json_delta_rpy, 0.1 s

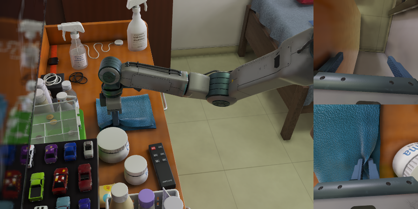R 595 -519 812, 0 6 -100, -1 100 6, 12. L 599 240 817, 0 0 -100, 0 100 0, 110. Camera 577 367 1697, -10 -73 -68, -99 14 1

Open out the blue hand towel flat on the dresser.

{"right": {"position": {"x": 0.0, "y": 0.4, "z": 0.0}, "rotation": {"roll": -0.3, "pitch": 0.1, "yaw": 0.0}, "grip": 0.06}}
